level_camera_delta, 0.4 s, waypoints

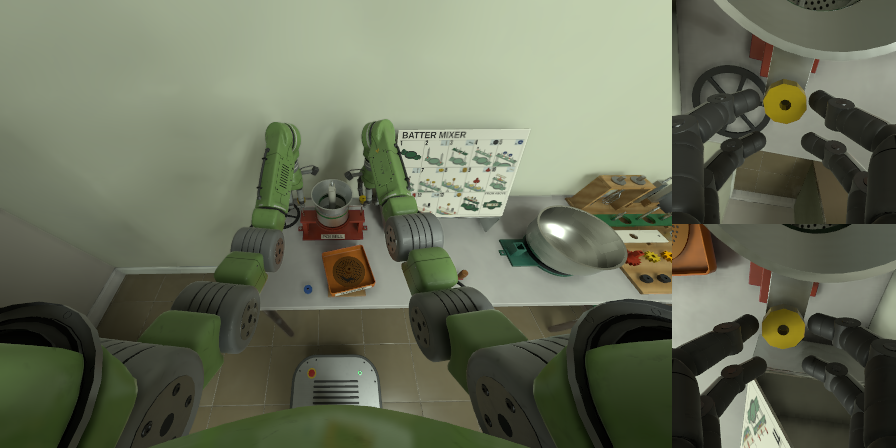R 117 617 549, 0 100 0, -23 0 97, 35, tips 19 -26 147, 18 26 147, -18 22 146, -18 -22 146. L -144 616 538, 0 100 0, 22 0 -98, 35, tips 19 26 147, 18 -26 147, -18 -22 146, -18 22 146. Base. Head 0 55. Camera 810, 0 82 57, 100 0 0

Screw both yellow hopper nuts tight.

R522498483500500500499t500500500i500500500m500502500r500498501 L478497517500500500499t500500500i500500500m500498501r500502501 B500500500 E500500
